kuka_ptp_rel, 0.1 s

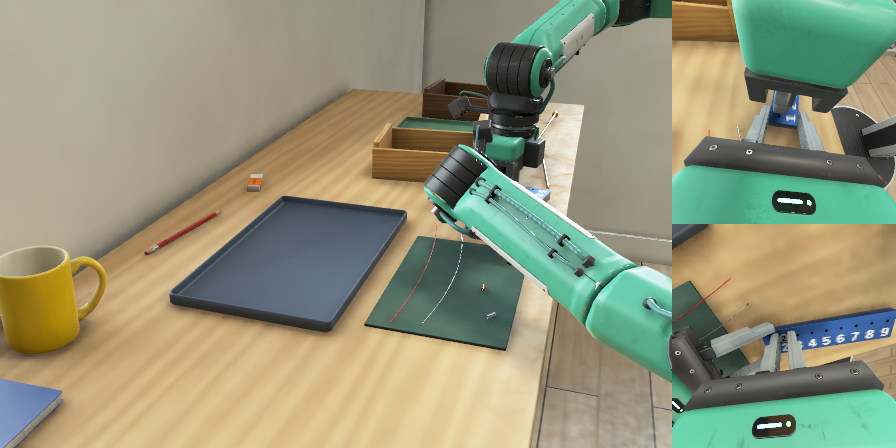R joints 85 6 -101 85 -94 78 -94, 557 83 827, 0 0 -100, -11 -99 0, 11. L joints 34 38 -41 97 98 -71 116, 554 107 818, -8 -83 -55, -99 10 0, 40. Torso joints 588. Camera 349 1086 1233, 40 -83 -39, -90 -43 -1

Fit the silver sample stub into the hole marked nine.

R: PTP_REL {A1 0.16, A2 0.04, A3 0.11, A4 0.12, A5 0.12, A6 0.14, A7 0.05}
R: GRIP(0.0)
L: GRIP(29.7)
